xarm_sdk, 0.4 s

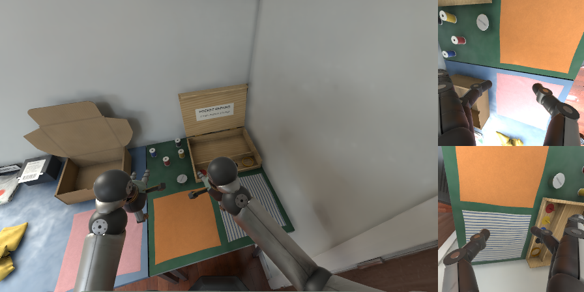R 435 11 167, 21 8 -97, 86 46 22, 72, tips 0 -47 145, 23 98 133, 0 42 146, -23 100 132. L 398 258 188, 27 7 -96, -93 -24 -28, 72, tips 0 48 145, 23 -102 130, 0 -42 147, -23 -102 130. Base. Head 0 49. Camera 131 1 790, 65 0 -76, 0 -100 0
right.set_servo_cartesian([435.5, 11.3, 167.0, 167.1, 1.4, 117.6])
right.set_gripper_position(484)
right.move_thumb(0.0, -47.3, 145.1)
right.move_index(23.0, 98.2, 133.0)
right.move_middle(0.0, 42.3, 146.3)
right.move_ring(-23.0, 99.5, 132.0)
left.set_servo_cartesian([398.2, 258.1, 188.0, -163.8, 0.1, -75.5])
left.set_gripper_position(484)
left.move_thumb(0.0, 47.9, 144.7)
left.move_index(23.0, -102.2, 129.6)
left.move_middle(0.0, -41.6, 146.7)
left.move_ring(-23.0, -102.2, 129.6)
base.move(0.0, 0.0, 0.0)
head.move(0.1, 49.1)

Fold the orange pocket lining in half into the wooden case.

right.set_servo_cartesian([448.1, 46.8, 175.7, 164.5, 0.0, 105.5])
right.set_gripper_position(472)
right.move_thumb(0.0, -44.3, 145.2)
right.move_index(23.0, 102.0, 129.3)
right.move_middle(0.0, 43.0, 146.3)
right.move_ring(-23.0, 103.0, 128.5)
left.set_servo_cartesian([398.6, 257.5, 181.7, -163.8, 0.2, -75.5])
left.set_gripper_position(471)
left.move_thumb(0.0, 44.8, 145.2)
left.move_index(23.0, -103.6, 129.1)
left.move_middle(0.0, -42.1, 146.7)
left.move_ring(-23.0, -103.6, 129.1)
base.move(-0.1, -0.2, 0.0)
head.move(-0.1, 49.0)
